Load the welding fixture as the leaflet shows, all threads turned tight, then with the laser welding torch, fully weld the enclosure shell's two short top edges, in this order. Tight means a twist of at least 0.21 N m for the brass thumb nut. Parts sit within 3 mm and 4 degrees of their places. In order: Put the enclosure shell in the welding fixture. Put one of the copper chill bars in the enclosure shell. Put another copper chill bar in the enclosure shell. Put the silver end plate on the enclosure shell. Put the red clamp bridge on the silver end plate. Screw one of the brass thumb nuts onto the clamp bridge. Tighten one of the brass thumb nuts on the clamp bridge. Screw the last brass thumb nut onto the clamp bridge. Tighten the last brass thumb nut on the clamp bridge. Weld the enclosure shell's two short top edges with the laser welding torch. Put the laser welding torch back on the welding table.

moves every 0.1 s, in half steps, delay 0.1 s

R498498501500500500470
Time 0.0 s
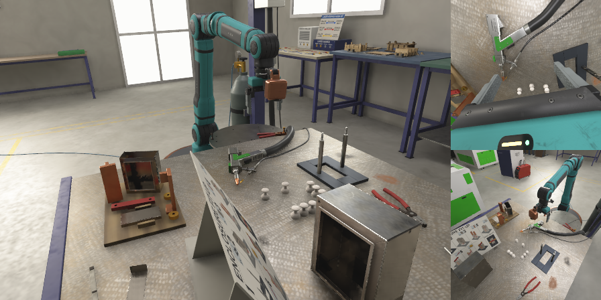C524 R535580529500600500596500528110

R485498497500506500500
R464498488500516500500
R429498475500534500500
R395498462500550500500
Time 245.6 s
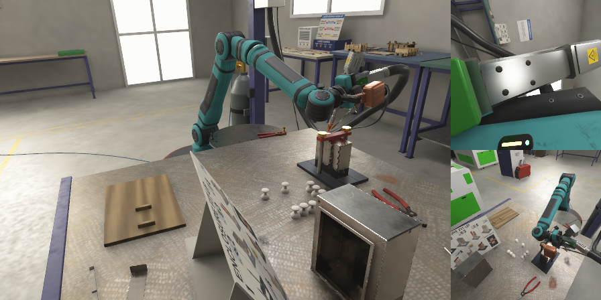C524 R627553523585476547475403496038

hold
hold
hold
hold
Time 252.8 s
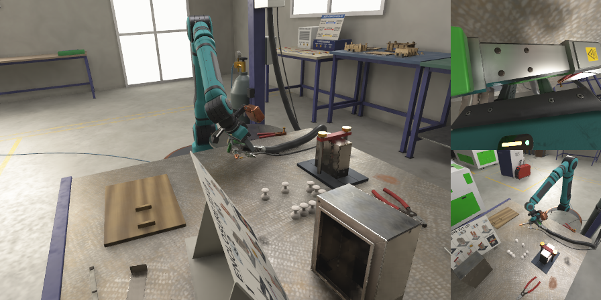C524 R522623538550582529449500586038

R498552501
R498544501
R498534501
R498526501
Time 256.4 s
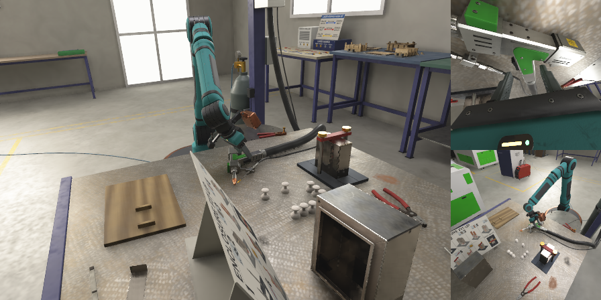C524 R516625535547584528448501585067

R481390489
R489392496
R496404501
R498428501
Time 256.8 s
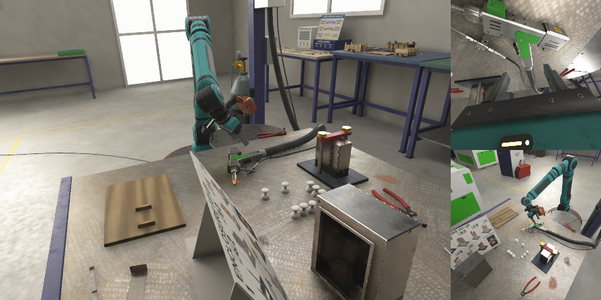C524 R513609533547584528448501585071

R501456502
R501478502
hold
hold
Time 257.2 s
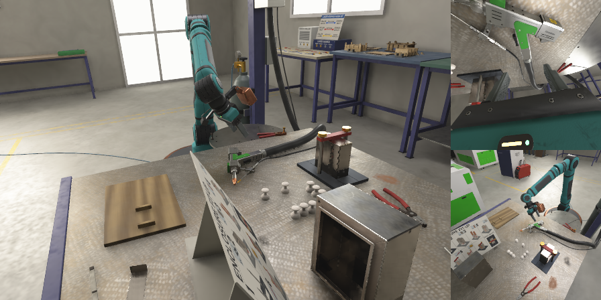C524 R513602533547584528448500585071

hold
hold
hold
R503500503
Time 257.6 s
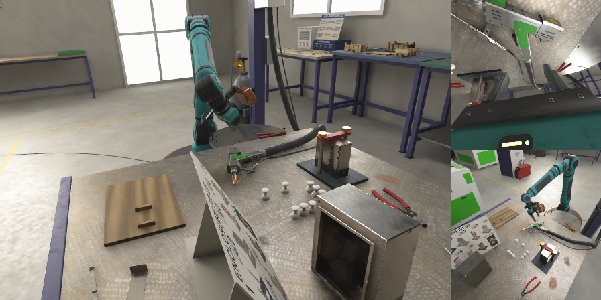C524 R513602533547584528448500585071

hold
hold
hold
hold
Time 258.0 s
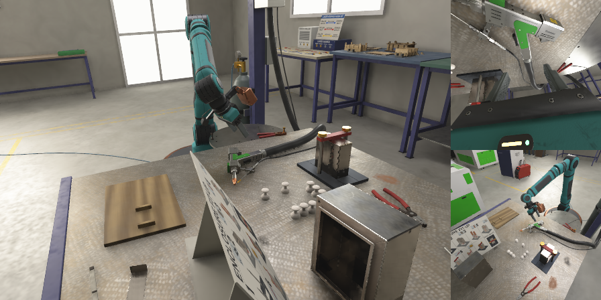C524 R513603533547584528448500585071

hold
hold
hold
hold
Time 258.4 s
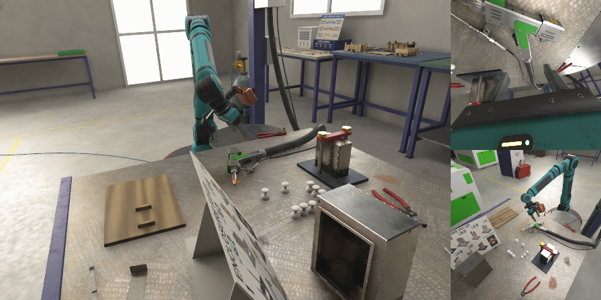C524 R513603533547584528448500585071

hold
hold
hold
hold
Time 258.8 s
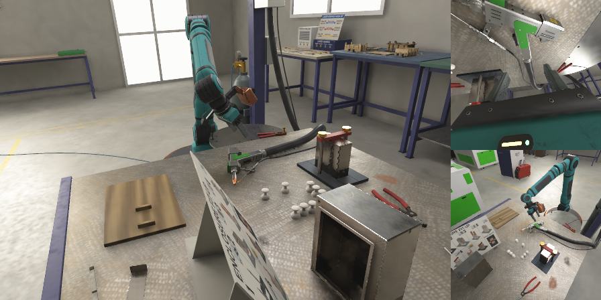C524 R513603533547584528448500585071

hold
hold
hold
hold
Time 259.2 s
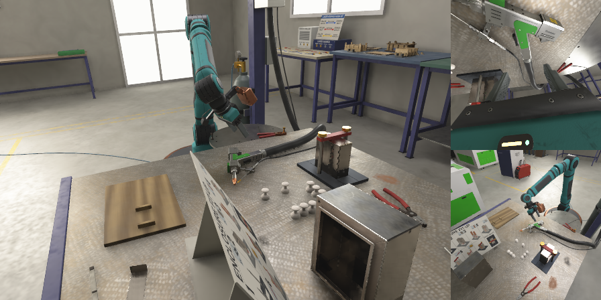C524 R513603533547584528448500585071

done
